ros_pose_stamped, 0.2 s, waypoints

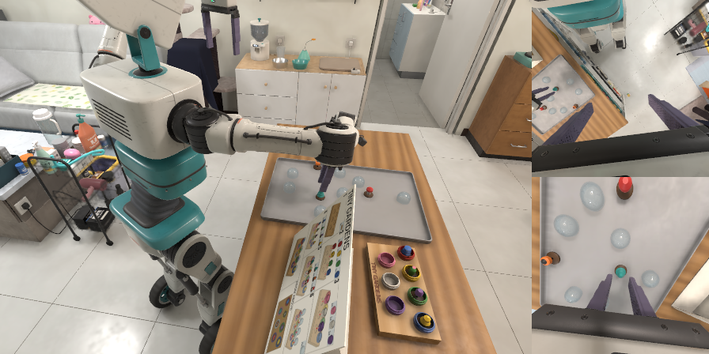R 426 -391 71, -10 12 -99, -79 -62 1, 38. L 432 89 468, 0 0 -100, 0 100 0, 128. Base. Camera -345 -760 781, 60 50 -63, 64 -77 0
right_pose: {position: {x: 0.4257, y: -0.3907, z: 0.0714}, orientation: {x: -0.896, y: 0.437, z: 0.070, w: 0.031}}
right_gripper: {position: 0.0385}
left_pose: {position: {x: 0.4316, y: 0.0887, z: 0.4677}, orientation: {x: 0.000, y: -1.000, z: 0.000, w: 0.000}}
left_gripper: {position: 0.1280}
base: {forward: 0.0000, left: 0.0000, turn_left: 0.000}

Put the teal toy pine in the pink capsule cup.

right_pose: {position: {x: 0.4254, y: -0.3900, z: 0.0683}, orientation: {x: -0.897, y: 0.435, z: 0.071, w: 0.033}}
left_pose: {position: {x: 0.4315, y: 0.0887, z: 0.4678}, orientation: {x: 0.000, y: -1.000, z: 0.000, w: 0.000}}
base: {forward: 0.0000, left: -0.0001, turn_left: 0.000}
